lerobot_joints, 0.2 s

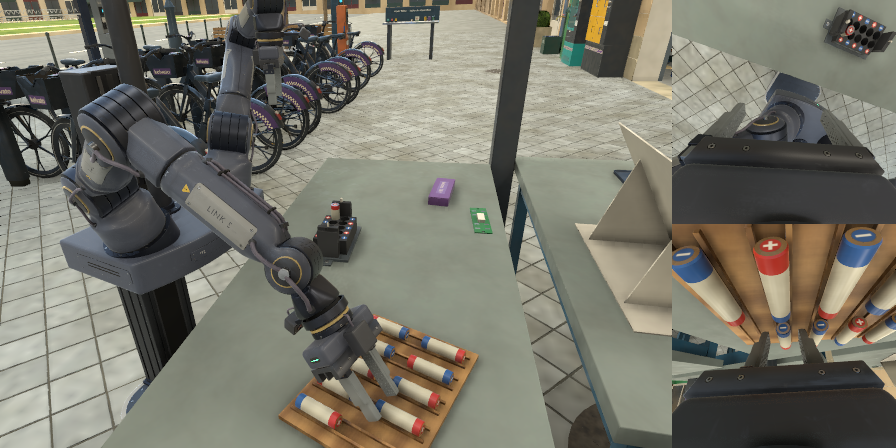R joints 9 55 0 68 -45 20 28, 730 -302 35, 61 -7 -79, 11 99 -1, 40. L joints -52 -28 -13 113 -22 107 66, 200 240 323, 0 0 -100, 48 -88 0, 110. Torso joints 519. Base. Camera 895 -699 529, -44 78 -45, 88 47 -4
{"right_j1.pos": 8.8, "right_j2.pos": 55.3, "right_j3.pos": 0.1, "right_j4.pos": 68.0, "right_j5.pos": -45.0, "right_j6.pos": 19.9, "right_j7.pos": 28.2, "right_grip.pos": 37, "left_j1.pos": -52.1, "left_j2.pos": -28.4, "left_j3.pos": -12.7, "left_j4.pos": 113.5, "left_j5.pos": -21.8, "left_j6.pos": 106.7, "left_j7.pos": 66.1, "left_grip.pos": 100, "t1.pos": 519.1, "forward.pos": 0.0, "left.pos": 0.0, "turn_left.pos": 0.0}

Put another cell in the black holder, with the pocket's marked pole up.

{"right_j1.pos": 8.6, "right_j2.pos": 55.7, "right_j3.pos": -0.5, "right_j4.pos": 68.2, "right_j5.pos": -45.1, "right_j6.pos": 19.1, "right_j7.pos": 28.8, "right_grip.pos": 0, "left_j1.pos": -52.1, "left_j2.pos": -28.5, "left_j3.pos": -12.7, "left_j4.pos": 113.5, "left_j5.pos": -21.7, "left_j6.pos": 106.7, "left_j7.pos": 66.1, "left_grip.pos": 100, "t1.pos": 519.2, "forward.pos": 0.0, "left.pos": 0.0, "turn_left.pos": 0.0}
